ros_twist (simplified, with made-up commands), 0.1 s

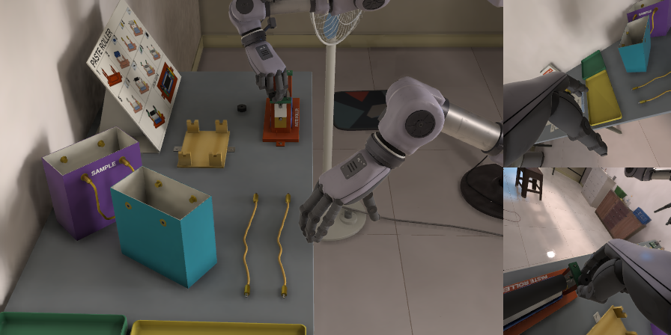R 354 -404 130, -1 0 -100, -39 92 0, 22, tips 15 28 125, 22 64 126, 5 64 126, -11 40 66, -27 37 59. L 400 321 287, 0 0 -100, -100 0 0, 96, tips 15 12 123, 26 -105 124, 5 -106 125, -16 -106 122, -40 -102 103. Base. Camera 697 1204 1041, -14 -81 -57, -98 19 -3

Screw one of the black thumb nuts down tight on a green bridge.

right_twist: {linear: {x: 0.003, y: 0.000, z: -0.005}, angular: {x: -0.04, y: -0.03, z: -1.11}}
right_gripper: {position: 0.005}
right_thumb: {thumb_x: 0.009, thumb_y: 0.082, thumb_z: -0.019}
right_index: {index_x: 0.001, index_y: -0.044, index_z: -0.017}
right_middle: {middle_x: 0.000, middle_y: -0.031, middle_z: -0.014}
right_ring: {ring_x: 0.002, ring_y: 0.002, ring_z: -0.019}
right_little: {little_x: 0.002, little_y: 0.000, little_z: -0.018}
left_twist: {linear: {x: 0.000, y: 0.000, z: 0.000}, angular: {x: 0.00, y: 0.00, z: 0.00}}
left_gripper: {position: 0.096}
left_thumb: {thumb_x: 0.000, thumb_y: 0.000, thumb_z: 0.000}
left_index: {index_x: 0.000, index_y: 0.000, index_z: 0.000}
left_middle: {middle_x: 0.000, middle_y: 0.000, middle_z: 0.000}
left_ring: {ring_x: 0.000, ring_y: 0.000, ring_z: 0.000}
left_little: {little_x: 0.000, little_y: 0.000, little_z: 0.000}
cmd_vel: {linear: {x: 0.000, y: 0.000}, angular: {z: 0.00}}
